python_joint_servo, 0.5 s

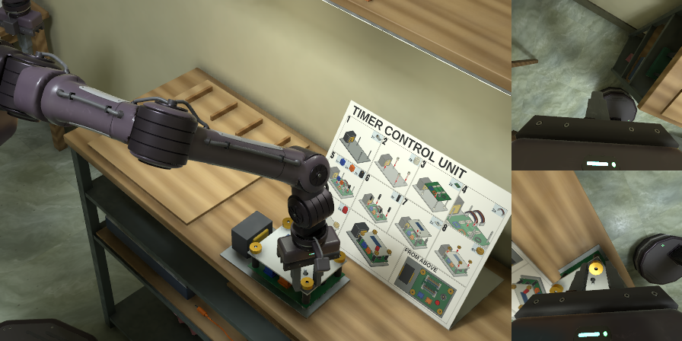R joints 52 104 -91 74 -54 19 -159, 205 -706 87, 1 0 -100, -70 72 -1, 32. L joints 97 38 -115 79 -71 9 132, 553 248 135, 0 0 -100, 0 -100 0, 0. Torso joints 764. Base. Camera -771 -1091 1307, 67 34 -66, 45 -89 0
right.servo_j([0.901, 1.817, -1.584, 1.286, -0.948, 0.323, -2.771])
right.gripper.move(0.032)
left.servo_j([1.698, 0.661, -2.006, 1.385, -1.233, 0.161, 2.299])
left.gripper.move(0.000)
torso.move(0.764)
base.move(0.000, 0.000, 0.000)

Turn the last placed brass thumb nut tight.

right.servo_j([0.921, 1.817, -1.596, 1.285, -0.956, 0.317, -2.588])
right.gripper.move(0.000)
left.servo_j([1.699, 0.662, -2.006, 1.386, -1.233, 0.161, 2.299])
